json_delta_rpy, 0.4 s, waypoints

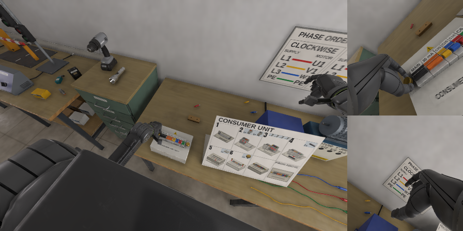R 584 -274 1192, 46 0 -89, 89 0 46, 42, tips 13 2 104, 13 77 105, 5 37 63, -8 34 56, -18 33 50. L 393 229 858, 0 0 -100, -100 -1 0, 7, tips 14 -25 104, 13 -52 106, 6 -38 58, -8 -34 53, -18 -34 47. Base. Head 22 55. Camera 119 26 1506, 53 21 -82, 37 -93 0

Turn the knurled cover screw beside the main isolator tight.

{"right": {"position": {"x": 0.0, "y": -0.3, "z": -0.1}, "thumb": {"thumb_x": 0.1, "thumb_y": 0.5, "thumb_z": 0.5}, "middle": {"middle_x": 0.0, "middle_y": 0.0, "middle_z": 0.1}, "ring": {"ring_x": 0.0, "ring_y": 0.0, "ring_z": 0.1}, "little": {"little_x": 0.1, "little_y": 0.0, "little_z": 0.1}}, "left": {"position": {"x": -0.3, "y": 0.1, "z": -0.3}, "grip": 0.00, "thumb": {"thumb_x": -4.4, "thumb_y": -13.5, "thumb_z": -2.9}, "index": {"index_x": 3.4, "index_y": 13.6, "index_z": -4.1}, "middle": {"middle_x": -0.1, "middle_y": -0.1, "middle_z": -0.7}, "ring": {"ring_x": 0.0, "ring_y": 0.0, "ring_z": 0.1}, "little": {"little_x": 0.1, "little_y": 0.0, "little_z": 0.1}}, "base": {"forward": 0.0, "left": 0.1, "turn_left": 0.0}}
